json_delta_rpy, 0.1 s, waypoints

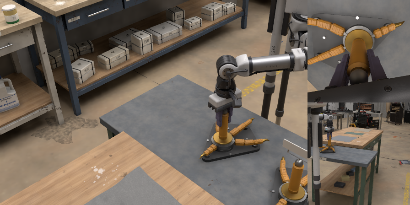R 752 -116 989, 0 0 -100, 91 -42 0, 31. Base. Camera 1787 335 1875, -66 -48 -58, -56 83 -6

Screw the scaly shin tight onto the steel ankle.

{"arm": {"position": {"x": 1.4, "y": 0.1, "z": 0.2}, "rotation": {"roll": 0.3, "pitch": -0.4, "yaw": -40.9}, "grip": 0.00}, "base": {"forward": -0.2, "left": -0.1, "turn_left": 0.0}}
